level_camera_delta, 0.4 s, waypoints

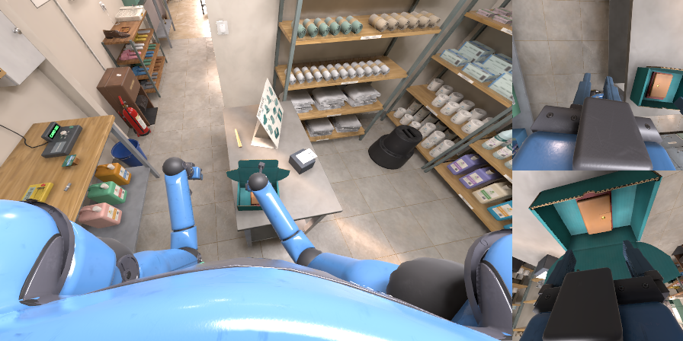R 12 770 390, 2 93 37, -100 3 -1, 90. L -286 715 422, 2 93 37, 100 -2 -1, 26. Base. Camera 929, 0 84 54, 100 0 0

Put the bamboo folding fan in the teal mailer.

R500500500 L500500500 B489530466
